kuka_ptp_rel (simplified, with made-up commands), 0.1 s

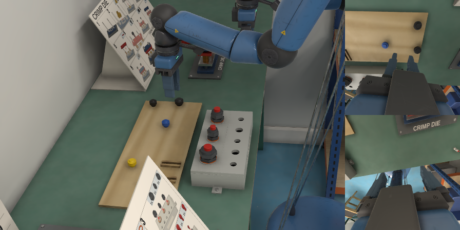R joints -14 -16 130 0 -114 14, 316 -159 130, 0 0 -100, 0 -100 0, 94. L joints -19 17 85 0 -103 10, 513 64 87, -1 0 -100, -16 -99 0, 31. Torso joints 810. Base. Camera 181 1307 857, 22 -80 -55, -97 -21 -8

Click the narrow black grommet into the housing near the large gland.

L: PTP_REL {A1 -0.16, A2 4.15, A3 -7.74, A4 0.41, A5 3.55, A6 -1.86}
